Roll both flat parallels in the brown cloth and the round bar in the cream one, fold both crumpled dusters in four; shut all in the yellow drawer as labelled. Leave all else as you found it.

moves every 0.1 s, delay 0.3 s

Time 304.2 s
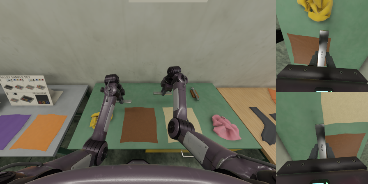C549 R551644375486599499501500400025e550605288 L471644354514599500499500600025e454618268 E500549

R499496499
hold
hold
hold
Le506499502
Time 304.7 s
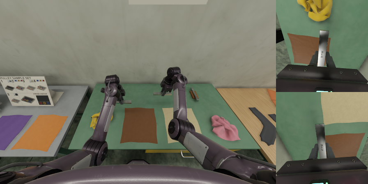C549 R551644375486599499501499400025e550605287 L471644354514599500499500600025e454617268 E500549

L499499498
L499514497
L499534495
L499546493
L498546493501501500500
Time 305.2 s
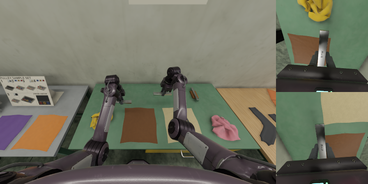C549 R551644375486599499501500400025e550605288 L471649354514599500499500600025e456618266 E500549

L498542494
L499538495
L500530496
L500522497
L500513498
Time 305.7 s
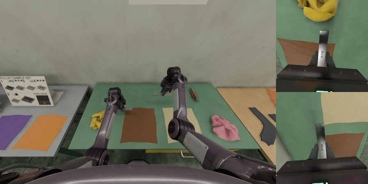C549 R551644375486599499501500400025e550605288 L470674351514599500500500600025e457620260 E500549

L501507498
L501503498
L501501498
hold
hold
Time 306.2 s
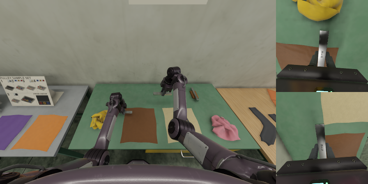C549 R551644375486599499501500400025e550605288 L471680351514599500500500600025e458620259 E500549

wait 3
Le495498506
hold
Le496498508
hold
Le495497510
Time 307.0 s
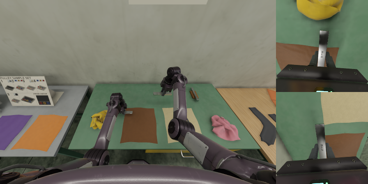C549 R551644375486599499501500400025e550605288 L471680351513599500500500600025e456620260 E500549

hold
Le496497510
hold
Re504502499
hold
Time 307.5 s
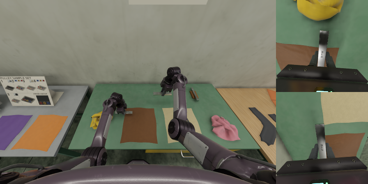C549 R551644375486599499501500400025e550605288 L471680351514599500500500600025e454620262 E500549

hold
R502511482e503513485 L513498499500501500500
R503524467 L526499500
R504528462 L530498499500500500500
R504525465 L528498499
